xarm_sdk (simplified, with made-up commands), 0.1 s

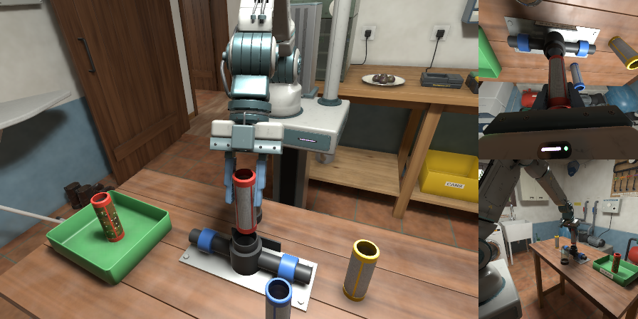R 648 139 178, 48 12 -87, -23 97 0, 36. Base. Camera 945 294 457, -75 -40 -53, -45 89 -5
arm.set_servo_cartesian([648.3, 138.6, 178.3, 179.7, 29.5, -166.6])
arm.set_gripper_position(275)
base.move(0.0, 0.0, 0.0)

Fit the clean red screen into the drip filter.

arm.set_servo_cartesian([650.6, 135.7, 173.2, 179.8, 29.4, -167.3])
arm.set_gripper_position(236)
base.move(0.1, 0.0, 0.0)
